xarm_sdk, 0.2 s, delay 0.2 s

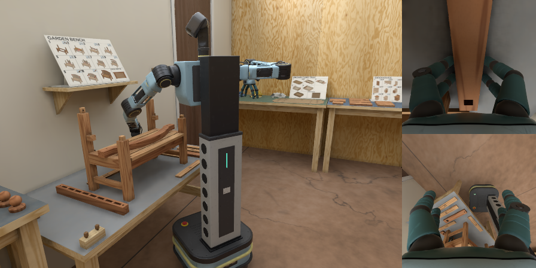R 218 -469 411, 0 0 -100, -100 0 0, 112, tips 19 -66 131, 19 66 131, -19 66 131, -19 -66 131. L 481 296 17, 0 0 -100, 85 53 0, 47, tips 19 31 131, 19 -32 131, -19 -32 131, -19 31 131. Base. Camera -1186 731 648, 84 -48 -27, -50 -87 -3
right.set_servo_cartesian([217.9, -469.3, 410.7, 180.0, -0.1, -90.0])
right.set_gripper_position(850)
right.move_thumb(18.6, -65.9, 131.1)
right.move_index(18.6, 65.7, 131.2)
right.move_middle(-18.6, 65.8, 131.2)
right.move_ring(-18.6, -65.8, 131.2)
left.set_servo_cartesian([480.9, 296.4, 16.7, 179.9, -0.1, 122.3])
left.set_gripper_position(356)
left.move_thumb(19.0, 31.2, 131.0)
left.move_index(18.6, -31.8, 131.1)
left.move_middle(-18.6, -31.8, 131.2)
left.move_ring(-18.6, 31.5, 131.0)
base.move(0.0, 0.0, 0.0)

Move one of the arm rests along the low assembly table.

right.set_servo_cartesian([218.0, -469.3, 410.7, 180.1, -0.1, -90.0])
right.move_thumb(18.6, -65.8, 131.2)
right.move_middle(-18.6, 65.7, 131.2)
right.move_ring(-18.6, -65.7, 131.2)
left.set_servo_cartesian([485.9, 300.0, 26.9, 179.9, -0.1, 122.3])
left.set_gripper_position(216)
left.move_thumb(19.0, 4.3, 122.1)
left.move_index(18.6, 9.1, 114.2)
left.move_middle(-18.6, 9.1, 114.2)
left.move_ring(-18.6, -8.8, 115.0)
base.move(-0.1, 0.0, 0.0)
